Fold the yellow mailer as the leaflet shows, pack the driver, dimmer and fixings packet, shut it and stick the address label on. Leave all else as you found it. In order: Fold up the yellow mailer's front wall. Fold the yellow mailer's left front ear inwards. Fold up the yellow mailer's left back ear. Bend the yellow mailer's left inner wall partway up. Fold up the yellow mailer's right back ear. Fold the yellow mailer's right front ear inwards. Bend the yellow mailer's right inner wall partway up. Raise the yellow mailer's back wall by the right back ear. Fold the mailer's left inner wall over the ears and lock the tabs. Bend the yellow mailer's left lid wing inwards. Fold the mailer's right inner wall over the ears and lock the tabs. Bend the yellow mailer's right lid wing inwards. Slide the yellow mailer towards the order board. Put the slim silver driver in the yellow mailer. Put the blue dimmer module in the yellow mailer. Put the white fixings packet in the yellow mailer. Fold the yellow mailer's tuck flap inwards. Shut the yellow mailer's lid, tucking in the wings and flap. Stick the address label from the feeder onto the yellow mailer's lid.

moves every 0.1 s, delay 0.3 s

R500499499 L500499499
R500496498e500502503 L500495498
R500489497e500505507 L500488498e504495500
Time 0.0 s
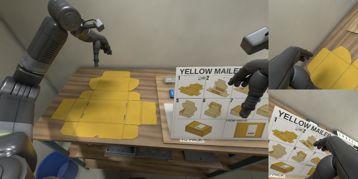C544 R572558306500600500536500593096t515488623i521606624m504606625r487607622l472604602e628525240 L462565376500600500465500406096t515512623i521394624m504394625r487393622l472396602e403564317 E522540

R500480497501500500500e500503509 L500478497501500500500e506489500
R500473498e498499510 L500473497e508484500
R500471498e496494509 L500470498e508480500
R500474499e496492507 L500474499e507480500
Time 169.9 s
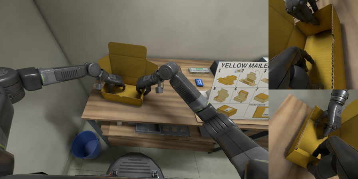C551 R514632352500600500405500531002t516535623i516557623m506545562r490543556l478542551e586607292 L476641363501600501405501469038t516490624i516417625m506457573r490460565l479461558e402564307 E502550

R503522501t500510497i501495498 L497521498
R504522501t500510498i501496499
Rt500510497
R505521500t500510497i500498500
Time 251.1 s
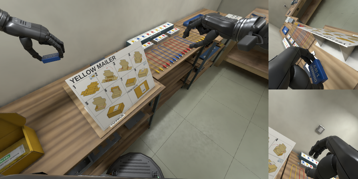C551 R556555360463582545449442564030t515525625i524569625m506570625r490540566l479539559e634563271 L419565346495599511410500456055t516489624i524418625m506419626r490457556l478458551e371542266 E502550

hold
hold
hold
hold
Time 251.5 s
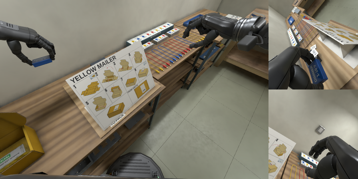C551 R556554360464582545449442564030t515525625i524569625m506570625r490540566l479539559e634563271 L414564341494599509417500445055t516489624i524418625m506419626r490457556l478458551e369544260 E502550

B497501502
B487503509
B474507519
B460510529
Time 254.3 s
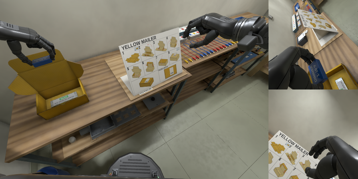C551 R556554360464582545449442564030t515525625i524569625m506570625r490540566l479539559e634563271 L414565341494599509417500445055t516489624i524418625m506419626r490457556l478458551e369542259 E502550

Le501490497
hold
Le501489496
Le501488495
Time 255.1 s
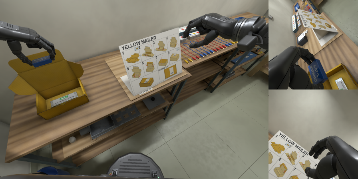C551 R556554360464582545449442564030t515525625i524569625m506570625r490540566l479539559e634563271 L414565341494599509417500445055t516489624i524418625m506419626r490457556l478458551e369535256 E502550

hold
hold
L500520499e497513499
L500541498e494527497
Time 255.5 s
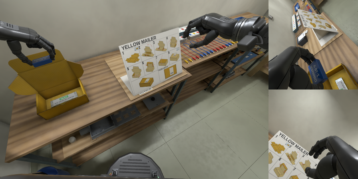C551 R556555360464582545449442564030t515525625i524569625m506570625r490540566l479539559e634563271 L414565341494599509417500445055t516489624i524418625m506419626r490457556l478458551e370532255 E502550

L499555498e494531497
L499554499500499500500e495526496
L499555500e497520498
L500554499
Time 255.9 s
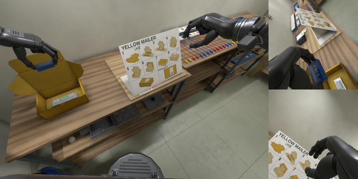C551 R556555360463582545449442564030t515525625i524569625m506570625r490540566l479539559e633563271 L414573341494599508417500445055t516489624i524418625m506419626r490457556l478458551e368537255 E502550

L501554499
L501549499
L500532500
hold
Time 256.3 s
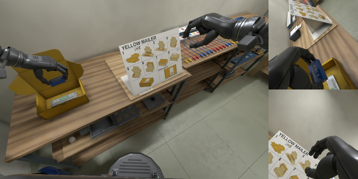C551 R556554360464582545449442564030t515525625i524569625m506570625r490540566l479539559e634563271 L413595341494600508417500444055t516489624i524418625m506419626r490457556l478458551e368545254 E502550

L501500500
L501498499
hold
hold
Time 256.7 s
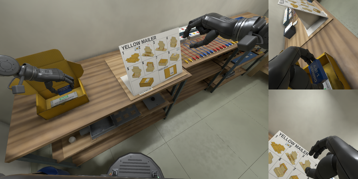C551 R556554360464582545449442564030t515525625i524569625m506570625r490540566l479539559e634563271 L414609341494600508417500444055t516489624i524418625m506419626r490457556l478458551e368547255 E502550

hold
L501498500
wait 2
L500499500
hold
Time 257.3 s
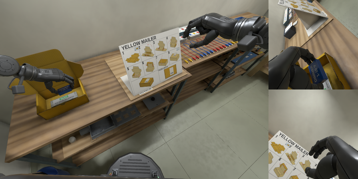C551 R556554360464582545449442564030t515525625i524569625m506570625r490540566l479539559e634563271 L414609341494599508417500444055t516489624i524418625m506419626r490457556l478458551e368547255 E502550

hold
L501518499501499500500
Re500499500 L501538499e501508505
L500550498
L500547500
L500542500
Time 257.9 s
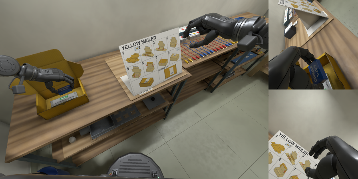C551 R556554360464582545449442564030t515525625i524569625m506570625r490540566l479539559e634563271 L414611341494599509417500444055t516489624i524418625m506419626r490457556l478458551e368547255 E502550

L500534500
L499523501
L498514504
L496508507
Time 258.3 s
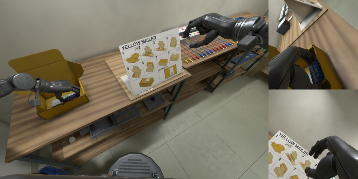C551 R556554360464582545449442564030t515525625i524569625m506570625r490540566l479539559e634563271 L414631341494599509418500443055t516489624i524418625m506419626r490457556l478458551e369550260 E502550

L495505509
L496502507t501486499i499506499
hold
hold
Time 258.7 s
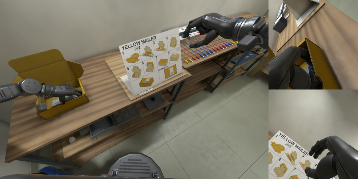C551 R556554360464582545449442564030t515525625i524569625m506570625r490540566l479539559e634563271 L413638342494599509417500444055t516489624i524418625m507419626r490457556l478458551e370552264 E502550

hold
Lt500493500i500503500m500504499
Lt499500500i500500501m500501500
Lt500501500i500499500m500499500
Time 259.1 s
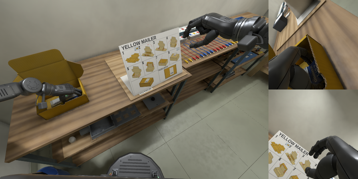C551 R556554360464582545449442564030t515525625i524569625m506570625r490540566l479539559e634563271 L412639344494599509417500444055t516489624i524418625m507419626r490457556l478458551e370552266 E502550

Lt500501500i500498500m500498500
Lt500502500i500498500m500498500
Lt500502500i500497500m500497500
Lt500503500i500497500m500496500r500501504l500501503
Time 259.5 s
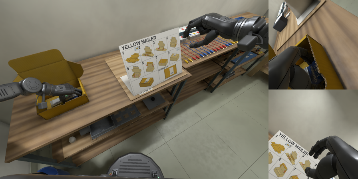C551 R556554360464582545449442564030t515525625i524569625m506570625r490540566l479539559e634563271 L412639344494599509418500443058t515491624i524417625m507418626r490457556l478458551e370552266 E502550

hold
Lr500502507l500502506
hold
Lr499499503l500500503
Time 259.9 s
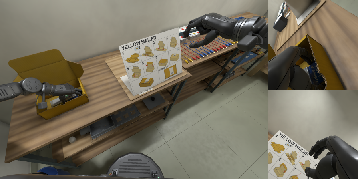C551 R556554360464582545449442564030t515525625i524569625m506570625r490540566l479539559e634563271 L412639344494599509418500443063t515493624i524414625m507414626r490457557l478459551e370552266 E502550

Lr500500502l501500502
L500488500r500500502
L500469500r500501503
L501453498r500501501l500500501
